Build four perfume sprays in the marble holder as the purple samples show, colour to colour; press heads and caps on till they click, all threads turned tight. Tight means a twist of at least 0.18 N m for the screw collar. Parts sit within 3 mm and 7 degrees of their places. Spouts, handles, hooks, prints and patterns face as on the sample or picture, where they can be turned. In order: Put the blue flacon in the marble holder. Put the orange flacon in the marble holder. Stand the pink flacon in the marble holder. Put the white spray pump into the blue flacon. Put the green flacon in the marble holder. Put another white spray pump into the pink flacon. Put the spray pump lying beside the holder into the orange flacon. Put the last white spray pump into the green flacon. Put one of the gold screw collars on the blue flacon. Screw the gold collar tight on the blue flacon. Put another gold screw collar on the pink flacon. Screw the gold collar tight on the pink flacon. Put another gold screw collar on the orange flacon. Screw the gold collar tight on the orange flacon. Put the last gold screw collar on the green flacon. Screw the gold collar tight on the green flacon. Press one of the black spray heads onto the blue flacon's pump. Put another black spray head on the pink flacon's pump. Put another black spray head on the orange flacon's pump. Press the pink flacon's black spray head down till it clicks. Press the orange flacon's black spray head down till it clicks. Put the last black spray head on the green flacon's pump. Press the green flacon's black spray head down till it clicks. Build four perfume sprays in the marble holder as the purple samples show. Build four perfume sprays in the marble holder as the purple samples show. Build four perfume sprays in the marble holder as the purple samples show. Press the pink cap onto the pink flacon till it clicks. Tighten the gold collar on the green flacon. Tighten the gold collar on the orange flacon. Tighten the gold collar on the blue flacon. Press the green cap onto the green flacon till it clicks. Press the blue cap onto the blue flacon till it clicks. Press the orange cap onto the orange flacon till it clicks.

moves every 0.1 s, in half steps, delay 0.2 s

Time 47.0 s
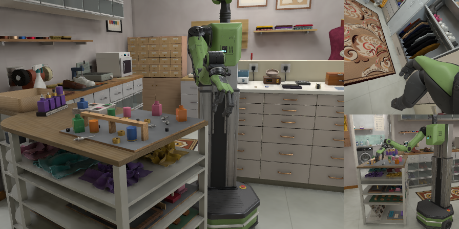C514 R551564526476596488545500410063t515508624i524585625m506586625r490540566e540541621

B500500573
B500500566
B500500557
R499500502 B500500547
B500500536
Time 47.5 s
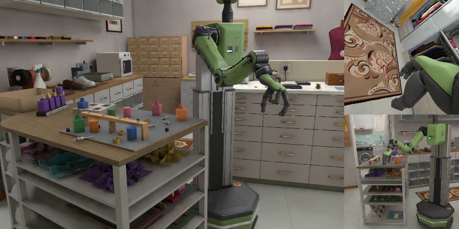C514 R599564526480596483566500425063t515508624i524585625m506586625r490540566e564541615

R497500500 B500500525
B500500513
R497498500 B497500504
B488500500
B476500499
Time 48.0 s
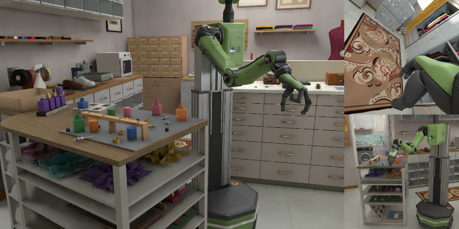C514 R617564529481596481573501432063t515508624i524585625m506586625r490540566e576541614

B464500499
R497494508 B453500499
B444500500
B436500500
B432500500
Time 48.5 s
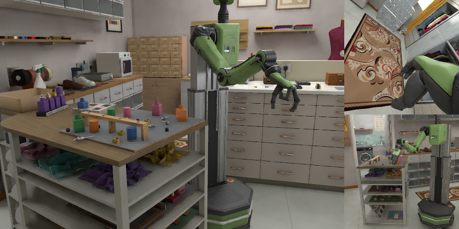C514 R610564544481596481573501432063t515508624i524585625m506586625r490540566e570541626

B430500500
B431500500
B433500500
B438500500
B445500500
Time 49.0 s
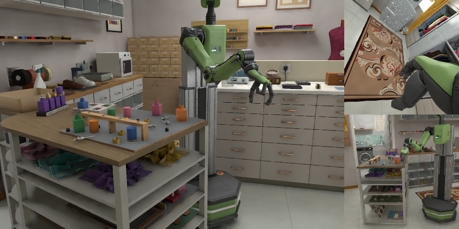C514 R595564576481596480573500432063t515508624i524585625m506586625r490540566e555541657

B453500500
B464500500
B476500500
B489500499
B497500493
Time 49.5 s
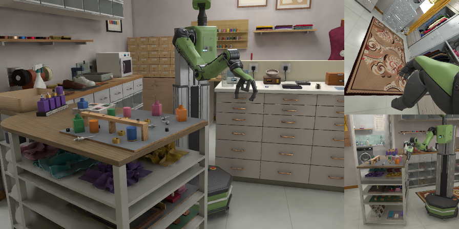C514 R584563599481596480573500432063t515508624i524585625m506586625r490540566e544542681

B501500480
R500502497500502500500 B501500463
R494498501 B500500447
B499500435
B499500428
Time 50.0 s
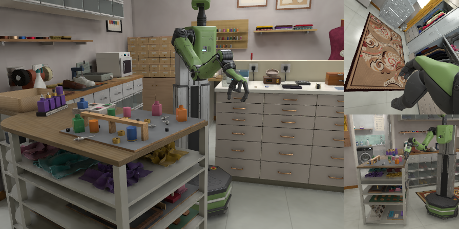C514 R572564596480596482568500426063t515508624i524585625m506586625r490540566e538541684

R500500500 B500500426
B500500428
B500500434
B500500445
B500500460
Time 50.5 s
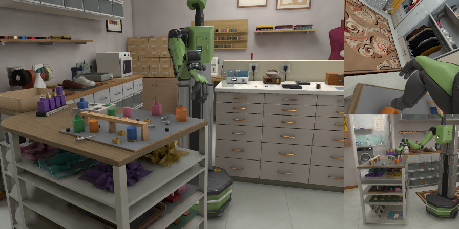C514 R525564596476596488547500412063t515508624i524585625m506586625r490540566e515542688

R503500500 B500500477
R506500499
R506500499
hold
R500500500500500500500
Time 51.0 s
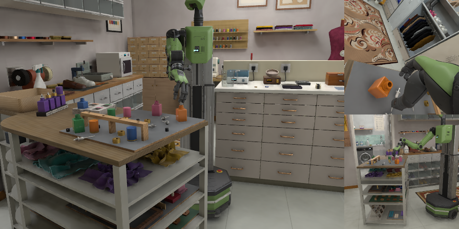C514 R506564599475596490538500407063t515508624i524585625m506586625r490540566e504542693

hold
hold
R501508498
R503516500
R503522500
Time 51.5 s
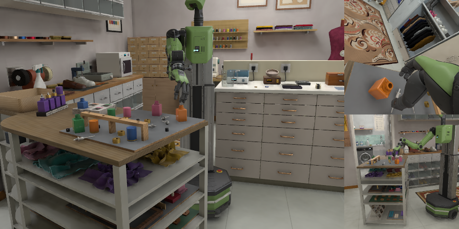C514 R507564598475596490538500408063t515508624i524585625m506586625r490540566e504542692

R501518498
R501510498
hold
hold
hold
